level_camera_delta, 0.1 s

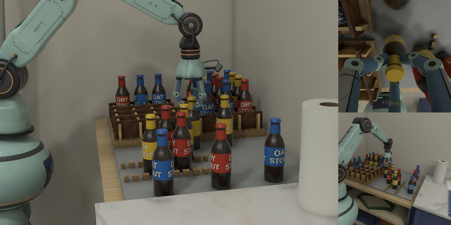R 61 356 1462, 0 100 0, -35 0 -94, 19, tips 0 -18 146, 16 9 145, -15 8 145. Base. Camera 511, -1 25 97, 100 3 0

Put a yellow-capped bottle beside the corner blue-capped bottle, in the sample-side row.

R500500499500500500502t500530481i466480471m534480471 B500500500
